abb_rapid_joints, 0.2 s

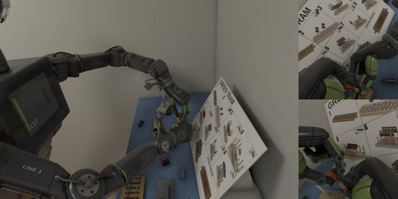R joints 54 -1 -83 59 -145 6 -83, 529 245 81, -13 92 -38, 99 14 0, 2, tips 14 37 125, 23 54 125, 6 54 125, -10 43 56, -22 42 51. L joints 70 58 -77 101 68 -57 18, 524 249 126, -5 4 -100, -89 45 6, 2, tips 15 -39 123, 23 -57 124, 6 -56 124, -10 -42 58, -21 -41 53. Torso joints 461. Base. Camera 571 -480 635, -20 85 -49, 98 14 -14
T_ROB_R: MoveAbsJ [53.9,-0.6,-82.5,59.1,-145.2,5.9,-83.1], vmax, fine, tool0;
T_ROB_R: g_MoveTo 2.1;
T_ROB_R: Set_thumb [14.4,36.7,124.5];
T_ROB_R: Set_index [23.1,54.0,124.9];
T_ROB_R: Set_middle [5.6,53.8,124.7];
T_ROB_R: Set_ring [-10.3,42.8,55.7];
T_ROB_R: Set_little [-21.8,41.6,51.3];
T_ROB_L: MoveAbsJ [70.3,58.4,-76.8,101.3,68.3,-56.6,18.2], vmax, fine, tool0;
T_ROB_L: g_MoveTo 2.0;
T_ROB_L: Set_thumb [15.1,-39.1,123.2];
T_ROB_L: Set_index [23.0,-56.7,124.3];
T_ROB_L: Set_middle [6.4,-55.7,124.3];
T_ROB_L: Set_ring [-9.9,-41.8,58.3];
T_ROB_L: Set_little [-21.4,-41.1,53.2];
Set_torso [460.9];
Set_base [0.0,0.0,0.0];

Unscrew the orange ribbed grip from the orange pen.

T_ROB_R: MoveAbsJ [53.9,-0.7,-82.6,58.9,-145.1,5.8,-83.0], vmax, fine, tool0;
T_ROB_R: g_MoveTo 0.0;
T_ROB_R: Set_thumb [15.0,53.8,118.5];
T_ROB_R: Set_index [22.0,48.5,122.9];
T_ROB_R: Set_middle [5.8,44.1,120.4];
T_ROB_R: Set_ring [-10.6,42.3,55.8];
T_ROB_R: Set_little [-21.3,41.1,51.7];
T_ROB_L: MoveAbsJ [69.7,55.6,-76.8,105.9,52.2,-67.5,48.5], vmax, fine, tool0;
T_ROB_L: g_MoveTo 0.0;
T_ROB_L: Set_thumb [15.9,-42.4,122.3];
T_ROB_L: Set_index [22.9,-56.1,124.1];
T_ROB_L: Set_middle [6.3,-53.9,123.6];
T_ROB_L: Set_ring [-10.6,-41.4,58.3];
T_ROB_L: Set_little [-21.1,-40.8,53.7];
